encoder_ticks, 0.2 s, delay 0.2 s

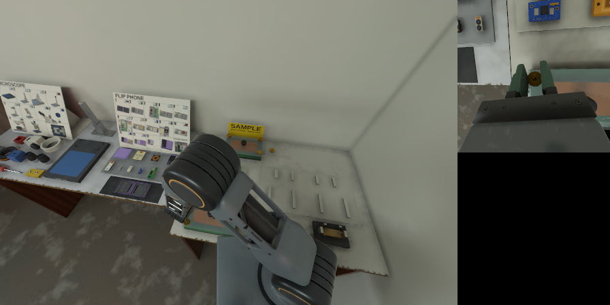R joints -59 41 122 -93 33 -29, 365 304 876, 61 -5 -79, -8 -100 0, 24. Torso joints 560. Base. Camera 17 164 1583, 64 -2 -77, -4 -100 0
1379,2516,3433,989,2428,1719,24,560,0,0,2048

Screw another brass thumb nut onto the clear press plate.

1379,2535,3426,971,2429,1741,14,560,0,0,2048
